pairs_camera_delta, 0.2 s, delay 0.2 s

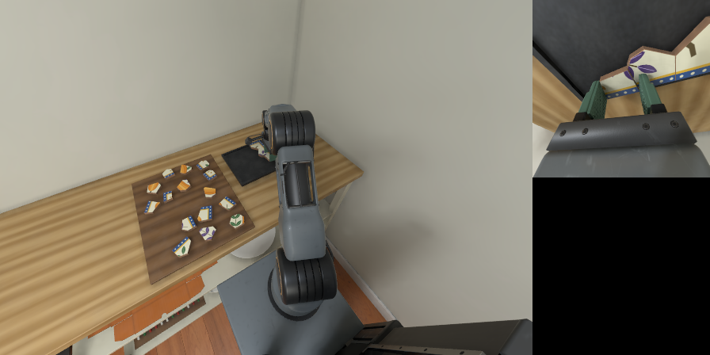R 21 -111 891, 0 63 77, -39 -71 58, 52. Base. Camera 646, 0 -64 -76

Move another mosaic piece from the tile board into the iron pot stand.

position x=+0 y=+0 z=+0 grip=+15 | base forward=+0 left=+0 turn_left=+0.0
